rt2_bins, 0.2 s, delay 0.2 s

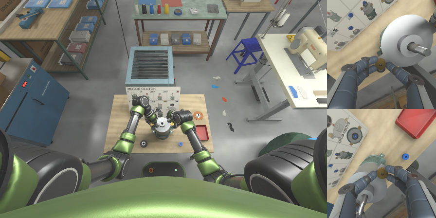R 431 -62 940, 0 0 -100, -75 -67 0, 18, tips 0 -18 145, 12 17 146, -12 18 147. L 427 79 942, 1 0 -100, -66 -75 0, 17, tips 0 18 145, 12 -16 147, -12 -17 147. Base. Head 0 63. Camera 96 0 1824, 45 0 -89, 0 -100 0

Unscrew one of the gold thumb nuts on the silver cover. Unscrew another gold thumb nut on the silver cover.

0 128 128 128 128 128 213 255 128 140 124 128 120 125 128 118 125 128 128 128 128 127 212 255 128 117 123 128 139 124 128 139 125 128 128 128 128 128
